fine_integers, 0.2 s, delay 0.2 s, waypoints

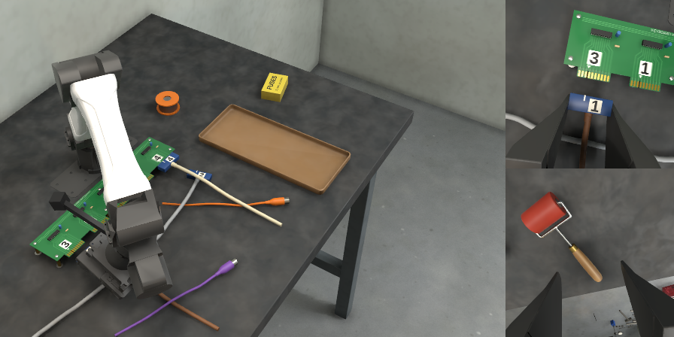R 397 -293 920, 4 4 -100, 3 100 4, 75. L 238 99 835, -48 -1 -88, 0 100 -1, 47. Camera 870 -367 1775, -38 60 -71, 84 54 0
39677,-29319,91984,406,30993,571,7500,23777,9881,83471,-74,-26395,97,4741

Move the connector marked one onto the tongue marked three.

39677,-29321,91986,405,30992,570,7500,23058,9705,82708,42,-26313,38,3807
